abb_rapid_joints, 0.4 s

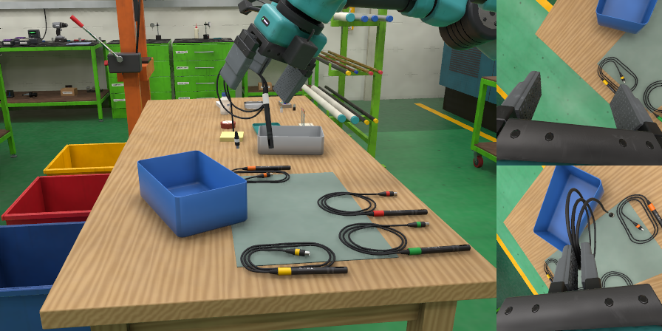R joints -17 58 34 -26 63 42, 894 -134 310, 52 4 -85, -33 -91 -24, 9. L joints -10 55 30 -13 66 -48, 885 222 331, 51 -18 -84, -73 -60 -31, 94. Camera 882 912 445, 3 -94 -33, -100 -2 -1
T_ROB_R: MoveAbsJ [-17.0,58.3,33.8,-26.5,63.2,41.8], vmax, fine, tool0;
T_ROB_R: g_MoveTo 9.0;
T_ROB_L: MoveAbsJ [-10.2,54.6,30.4,-12.9,66.2,-48.3], vmax, fine, tool0;
T_ROB_L: g_MoveTo 94.0;

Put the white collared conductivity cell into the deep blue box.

T_ROB_R: MoveAbsJ [-15.7,60.7,39.0,-40.4,30.8,54.9], vmax, fine, tool0;
T_ROB_R: g_MoveTo 0.0;
